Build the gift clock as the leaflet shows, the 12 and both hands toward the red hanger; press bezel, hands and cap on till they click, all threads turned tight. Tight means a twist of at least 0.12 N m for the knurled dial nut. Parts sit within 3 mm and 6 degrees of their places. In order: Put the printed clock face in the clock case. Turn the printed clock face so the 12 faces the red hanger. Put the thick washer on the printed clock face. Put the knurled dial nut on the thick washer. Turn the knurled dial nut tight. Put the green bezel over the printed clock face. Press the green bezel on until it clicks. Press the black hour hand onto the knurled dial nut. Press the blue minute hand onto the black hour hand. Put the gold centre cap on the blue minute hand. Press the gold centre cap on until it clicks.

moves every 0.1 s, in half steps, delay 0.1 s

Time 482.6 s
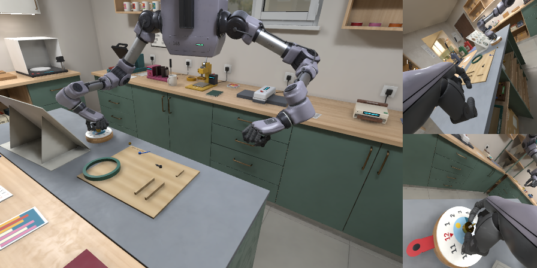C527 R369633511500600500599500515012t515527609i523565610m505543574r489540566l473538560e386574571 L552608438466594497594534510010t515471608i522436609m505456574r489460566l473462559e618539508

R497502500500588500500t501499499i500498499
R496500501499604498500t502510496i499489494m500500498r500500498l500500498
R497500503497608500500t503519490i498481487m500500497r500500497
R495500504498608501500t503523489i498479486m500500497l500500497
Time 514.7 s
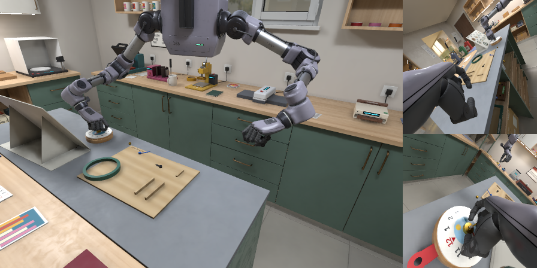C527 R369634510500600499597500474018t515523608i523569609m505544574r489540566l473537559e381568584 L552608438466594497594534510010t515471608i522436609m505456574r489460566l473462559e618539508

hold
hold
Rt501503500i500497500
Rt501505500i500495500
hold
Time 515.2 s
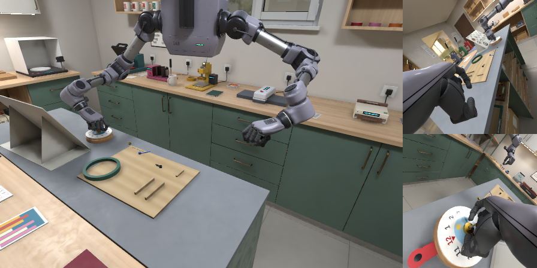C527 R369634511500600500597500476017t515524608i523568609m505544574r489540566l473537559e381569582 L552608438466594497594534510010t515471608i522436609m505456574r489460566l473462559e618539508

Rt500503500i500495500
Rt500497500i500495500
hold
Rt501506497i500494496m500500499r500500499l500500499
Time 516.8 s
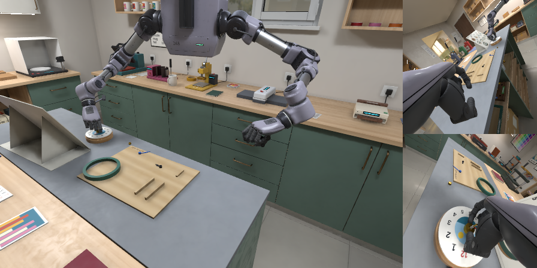C527 R368634511500600501549501413009t513529608i522562609m505544565r488541558l473538553e379558604 L552608438466594497594534510010t515471608i522436609m505456574r489460566l473462559e618539508

R498506504497576500500t507521490m500501499r500501499l500501499
R498506504500566500500
R498506504500564500500
R500506506500564500500
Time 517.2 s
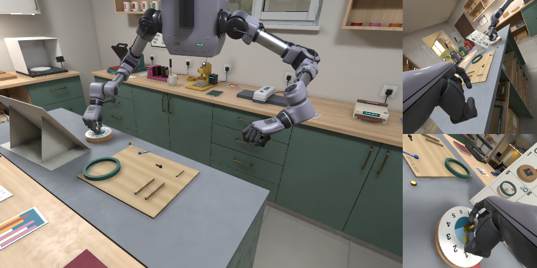C527 R368634511501600500491500400008t512529607i522562609m505544563r488542556l472539551e392565610 L552608438466594497594534510010t515471608i522436609m505456574r489460566l473462559e618539508

R500506506501566502500
R500506506501564502500
R501506507500564500500
R502506506500564500500
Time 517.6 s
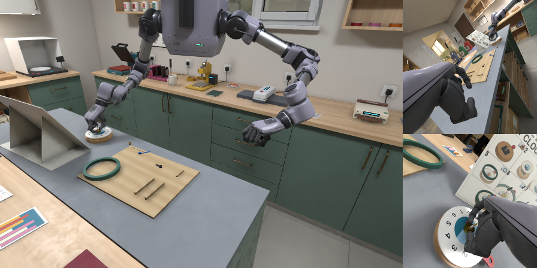C527 R368634511501600500440500420009t512530608i522562609m505545563r488543556l472540551e408575608 L552608438466594497594534510010t515471608i522436609m505456574r489460566l473462559e618539508

R502506506501566502500
R504506505503564500500
R504506505502566499500t508521490i498478486l500501500
R505506506500566500500
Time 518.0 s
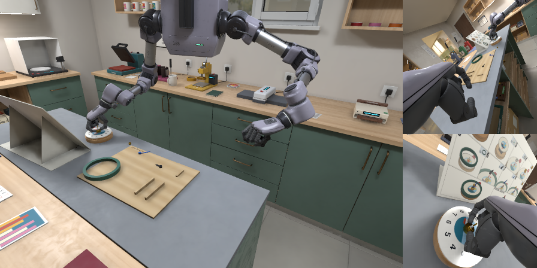C527 R368634512500600499410500457009t513530608i522562609m505545563r488543556l472540551e422583599 L552608438466594497594534510010t515471608i522436609m505456574r489460566l473462559e618539508

R507506505501564502500
R505506503503566500500
R507508502502566499500
R507508502502564499500
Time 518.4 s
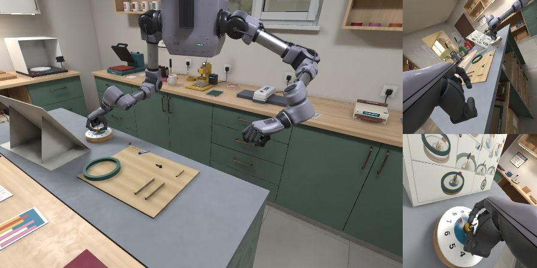C527 R368634512499600499400499498008t513530608i522562610m505545563r488543556l472540551e430588585 L552608438466594497594534510010t515471608i522436609m505456574r489460566l473462559e618539508

R507506502502566499500
R507506502502550499500
R507506502502524499500
Rt509521490i498478485
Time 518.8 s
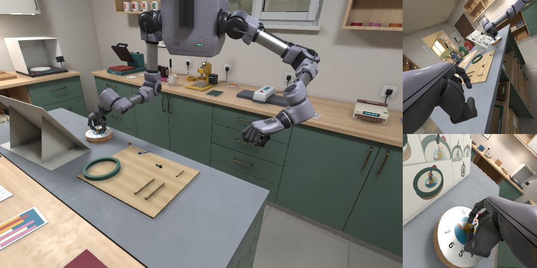C527 R368634512499600499410500544008t513530608i522562610m505545563r488543556l472540551e430590573 L551608438466594497594534510010t515471608i522436609m505456574r489460566l473462559e618539508

R501500502500500500500
hold
hold
hold
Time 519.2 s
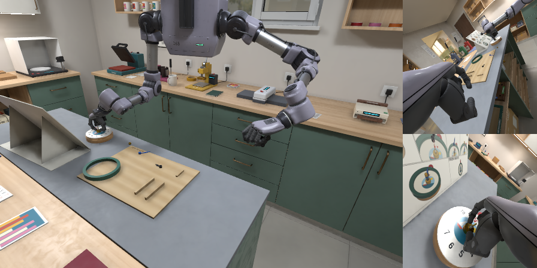C527 R368634512499600499413500549008t514530608i522561610m505545563r488543556l472540551e430590573 L552608438466594497594534510010t515471608i522436609m505456574r489460566l473462559e618539508

hold
R502504499502516499500
R502506499502534499500
R502506499502540499500
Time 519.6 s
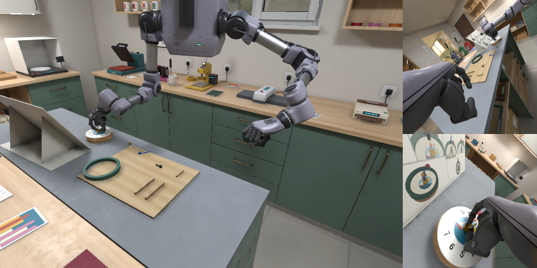C527 R368634512500600500417500555008t513530608i522561610m505545563r488543556l472540551e429590571 L552608438466594497594534510010t515471608i522436609m505456574r489460566l473462559e618539508

R502506499502538499500
R502506499500522500500t510521489
R503506500500510500500
hold
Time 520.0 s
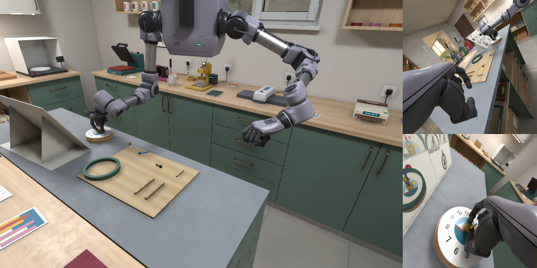C527 R368634512499600500430500571008t513530608i522561610m505545563r488543556l472540551e427590565 L552608438466594497594534510010t515471608i522436609m505456574r489460566l473462559e618539508

hold
R503504500502494499500t506511495i499488493
R501502502502488499500t500500501i500499500
R501502502500492500500t500499500i500501500
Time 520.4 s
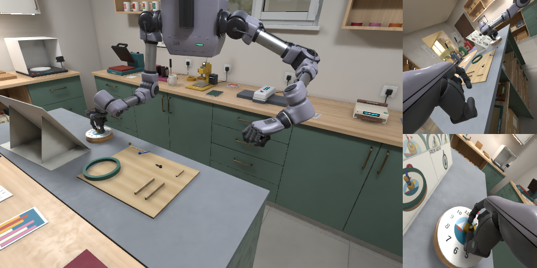C527 R369634512500600500428500569008t513530608i522561610m505545563r488543556l472540551e427590565 L552608438466594497594534510010t515471608i522436609m505456574r489460566l473462559e618539508

R500500500500496500500t499499500
R500494500500490500500t499499500i500502500
R500484500500480500500t499498500
R500476500500466500500t500495500i500506500m500500502r500499502l500499501
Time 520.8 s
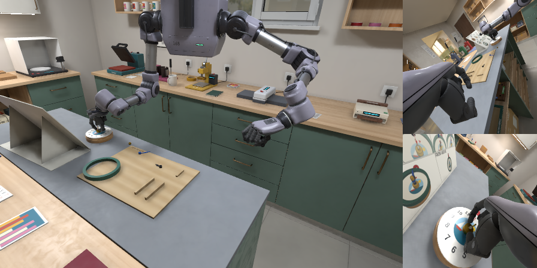C527 R368633512500600500422500563010t512528608i522563610m505545563r488543556l472540551e428590567 L552608438466594497594534510010t515471608i522436609m505456574r489460566l473462559e618539508

R500468500500460500500t502495500i501506500m500499505r500499505l500499504
R500460500500472500500m500500506r500497506l501497506
R501456492t502499501m500500506r500498506l501498506
R507460465m500500506r500499505
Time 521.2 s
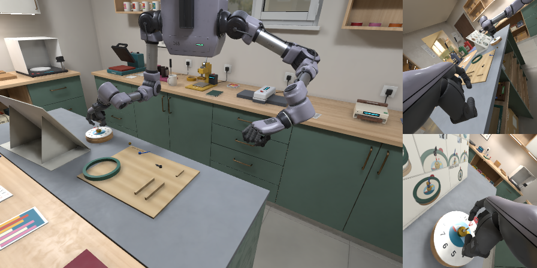C527 R369626512500600500410500545018t514524608i523569610m505544567r488541560l473539555e429590573 L552608438466594497594534510010t515471608i522436609m505456574r489460566l473462559e618539508

R514470440500502500500t501500500m500499505r500500504l500500503
R516480436
R513492451500502500500
R506498473
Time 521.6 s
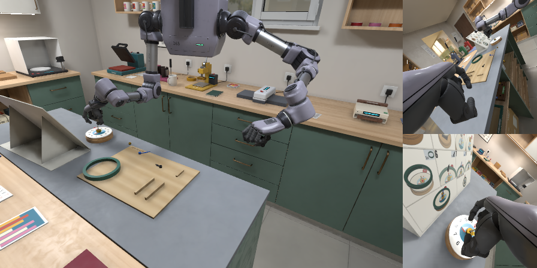C527 R371619501500600500411500545018t515524608i523569610m505543574r489540565l473538559e431590560 L552608438466594497594534510010t515471608i522436609m505456574r489460566l473462559e618539508

hold
R500500500
hold
B499501501
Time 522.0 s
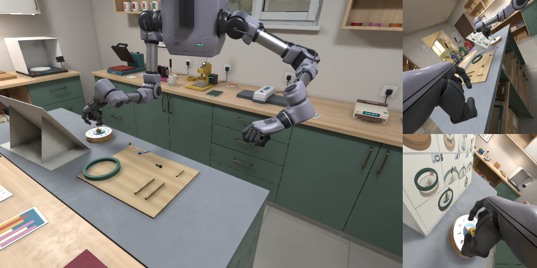C527 R372619498500600500411500545018t515524608i523569610m505543574r489540566l473538560e432590557 L552608438466594497594534510010t515471608i522436609m505456574r489460566l473462559e618539508

B492505507
B480512519
B467520531
B458526539
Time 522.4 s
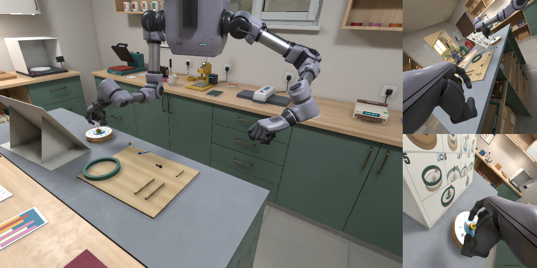C527 R376618498500600500410500543018t515524608i523569610m505543574r489540566l473538560e436590558 L558608442466594496593534512010t515471608i522436609m505456574r489460566l473462559e622539515

B456527541
B460524538
B470518528
B482511516
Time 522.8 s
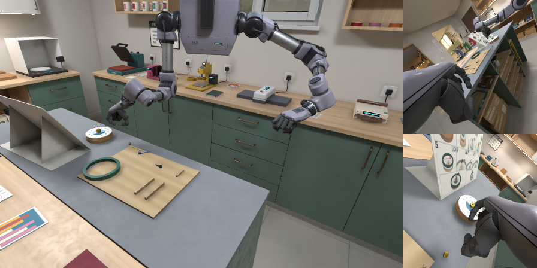C527 R404619500500600501405500531018t515524608i523569610m505543574r489540566l473538560e453590565 L591608468467594491591534525010t515471608i522436609m505456574r489460566l473462559e643539545

hold
hold
hold
hold
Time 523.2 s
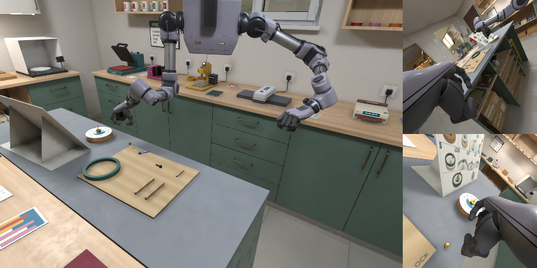C527 R407619500500600500404500529018t515524608i523569610m505543574r489540566l473538560e457590568 L595608472467594491590534526010t515471608i522436609m505456574r489460566l473462559e648539553

hold
hold
R501500483500490500500t500503500i499496499
R505502462500476500500t501502500i500497499
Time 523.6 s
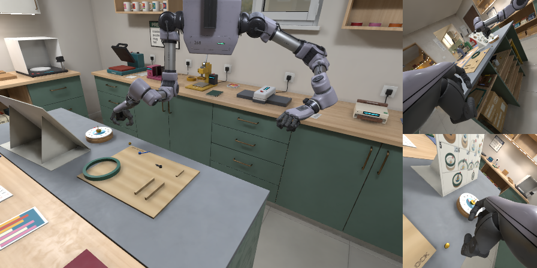C527 R407619500500600500404500529018t515524608i523569610m505543574r489540566l473538560e457590568 L595608472467594491590534526010t515471608i522436609m505456574r489460566l473462559e647539552

R509502441500464500500t501510497i499490496m500500498r500500498l500500498
R509502427500456500500t500501500i500499500m500500501r500500501l500499500
R510502412500446500500t500501500i500497500m500500501r500500501l500500499
R511502402498438501500t501507498i500493497m500500498r500500499l500500499
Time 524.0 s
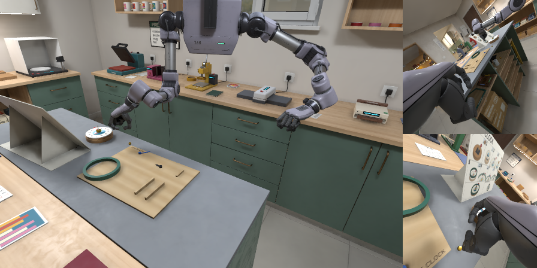C527 R408619488500600501400500505008t516530607i522562608m505543573r489540565l473537559e458589562 L595608472467594491590534526010t515471608i522436609m505456574r489460566l473462559e647539552

R513502398497436499500t500499501i500502501m500500501r500500501l500500501
R513504398497436499500m500500501r500500501l500500501
R512510397497436499500t499495502m500500502r500500501
R510522408498442501500
